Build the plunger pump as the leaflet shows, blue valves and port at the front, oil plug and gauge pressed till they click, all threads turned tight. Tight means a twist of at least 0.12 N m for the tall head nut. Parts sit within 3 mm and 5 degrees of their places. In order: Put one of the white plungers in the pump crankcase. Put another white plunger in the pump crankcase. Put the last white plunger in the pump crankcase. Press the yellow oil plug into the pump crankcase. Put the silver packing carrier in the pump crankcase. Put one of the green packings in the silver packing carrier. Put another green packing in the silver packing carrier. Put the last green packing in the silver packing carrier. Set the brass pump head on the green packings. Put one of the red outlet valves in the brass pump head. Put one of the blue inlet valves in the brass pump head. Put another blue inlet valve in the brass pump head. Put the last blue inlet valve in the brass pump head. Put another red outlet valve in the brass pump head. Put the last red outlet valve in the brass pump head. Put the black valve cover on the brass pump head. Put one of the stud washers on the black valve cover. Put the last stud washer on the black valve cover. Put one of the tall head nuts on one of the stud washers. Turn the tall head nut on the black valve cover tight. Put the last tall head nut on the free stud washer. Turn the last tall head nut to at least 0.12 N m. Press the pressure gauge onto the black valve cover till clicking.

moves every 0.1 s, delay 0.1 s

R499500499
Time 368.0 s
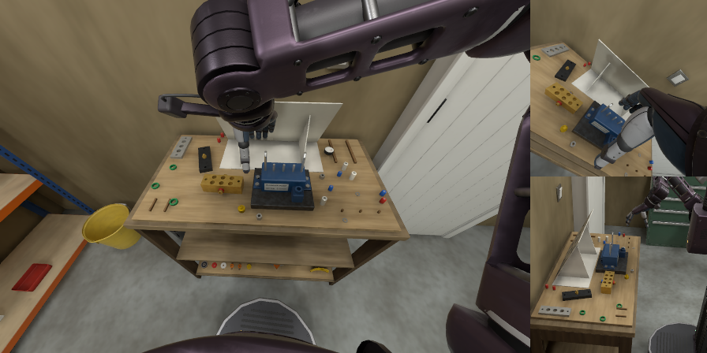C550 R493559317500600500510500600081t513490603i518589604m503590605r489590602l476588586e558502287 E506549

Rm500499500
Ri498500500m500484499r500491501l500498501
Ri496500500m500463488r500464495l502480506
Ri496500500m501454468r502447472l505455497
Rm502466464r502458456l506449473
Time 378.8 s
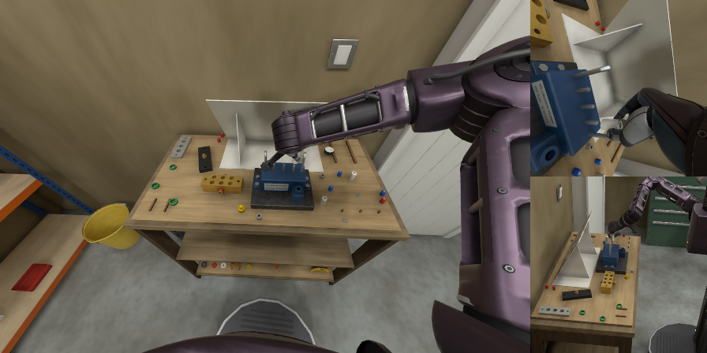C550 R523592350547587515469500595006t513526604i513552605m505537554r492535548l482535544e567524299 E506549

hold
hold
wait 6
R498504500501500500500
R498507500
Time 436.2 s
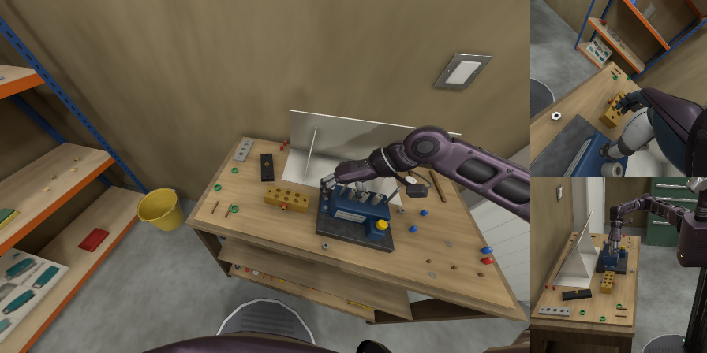C550 R549597318500600500403500525062t512502604i520577605m506577605r492534555l482533549e616558258 E506549

B529564571
B529565571
B529564571
B528563569
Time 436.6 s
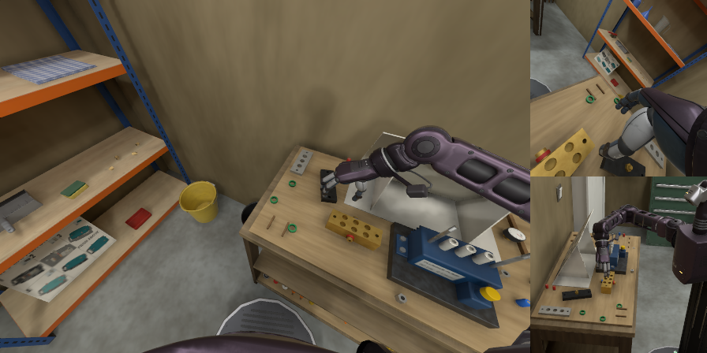C550 R549597318500600499403500525062t512502604i520577605m506577605r492534555l482533549e613558262 E506549

B527561567
B526558564
B525553560
B523549555
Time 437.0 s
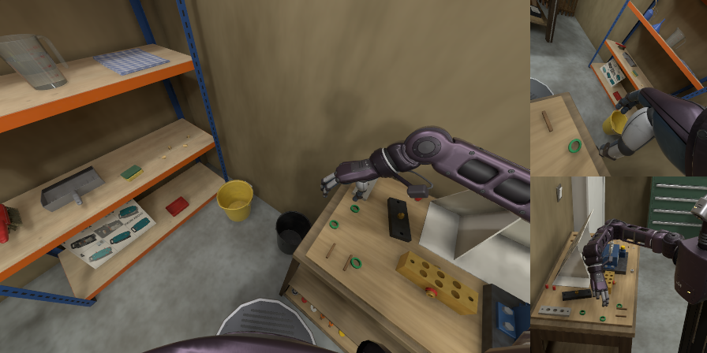C550 R550597318500600500403500525062t512502604i520577605m506577605r492534555l482533549e617558258 E506549

B520543547
B518537541
B515529533
B511522525
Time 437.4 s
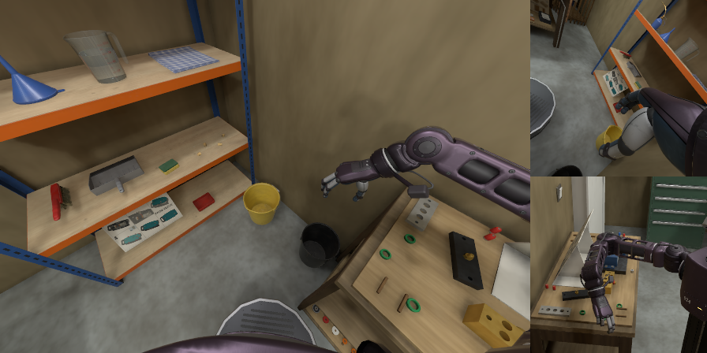C550 R550597318500600499403500525062t512502604i520577605m506577605r492534555l482533549e614558262 E506549

B507514516
B504507508
hold
hold
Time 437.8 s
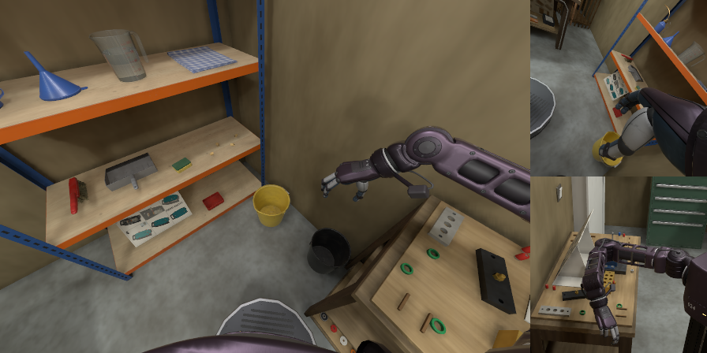C550 R550597318500600500403500525062t512502604i520577605m506577605r492534555l482533549e613558262 E506549

hold
hold
hold
hold
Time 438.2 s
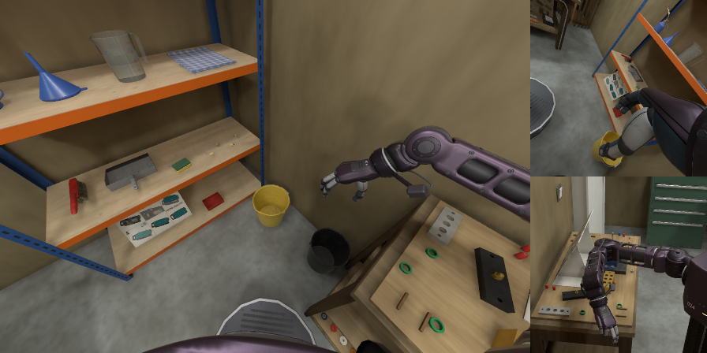C550 R550597318500600500403500525062t512502604i520577605m506577605r492534555l482533549e613558263 E506549

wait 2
E489498
E468495
E437490
E406485
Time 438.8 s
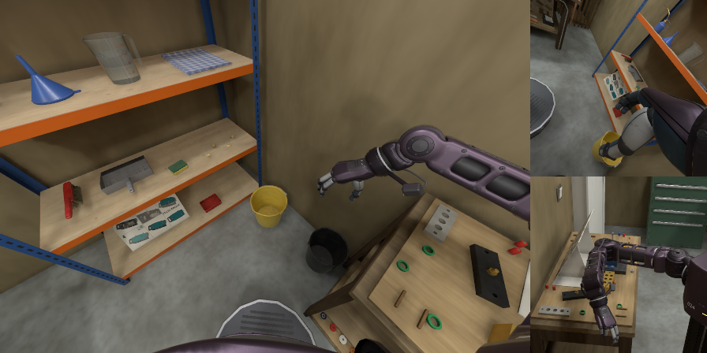C549 R546597320500600500402500521062t512502604i520577605m506577605r492534555l482533549e611558267 E504549

E378480
E357477
E343475
E340474
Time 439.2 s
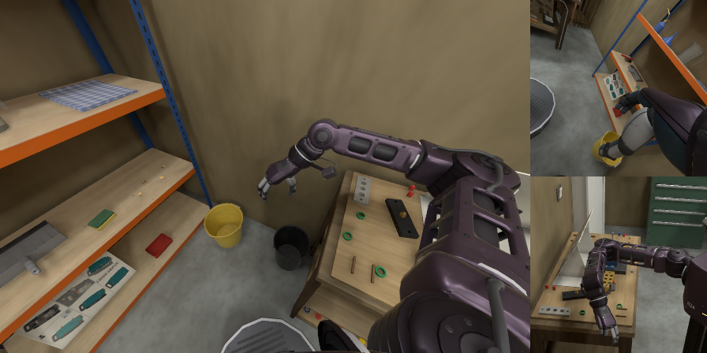C544 R493599329500600500406500466062t512502604i520577605m506577605r492534555l482533549e576560319 E472543

E345475
E359477
E381481
E411486
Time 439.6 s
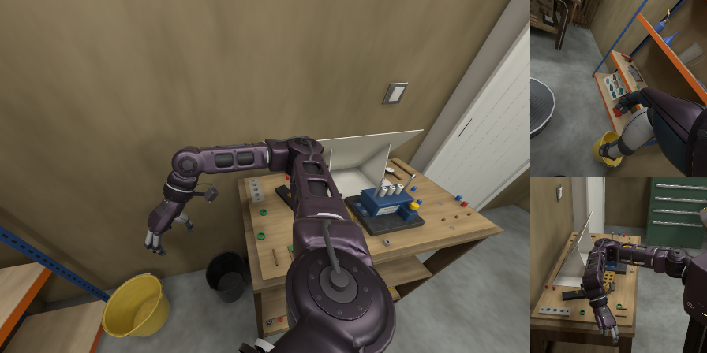C538 R434601302500600500446500416062t512502604i520577605m506577605r492534555l482533549e506562345 E434537

E445491
hold
hold
hold
